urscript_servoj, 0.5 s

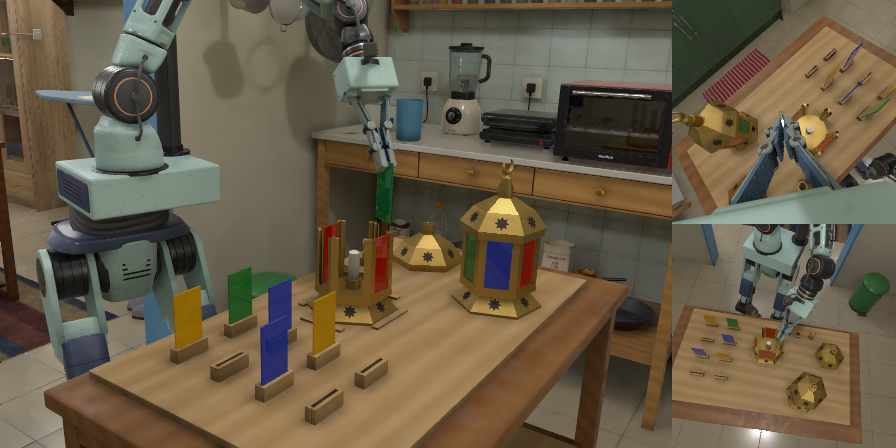R joints -85 24 -49 110 -16 36 67, 488 272 278, 53 -13 -84, -24 -97 0, 3. Torso joints 387. Camera 1311 -483 480, -75 60 -28, 62 79 2
servoj([-1.4802, 0.4104, -0.8495, 1.9187, -0.2802, 0.6220, 1.1753])
rq_move(250)
set_torso([0.387])

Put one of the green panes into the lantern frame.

servoj([-1.4500, 0.4486, -0.8241, 1.9545, -0.2600, 0.5461, 1.1748])
rq_move(255)
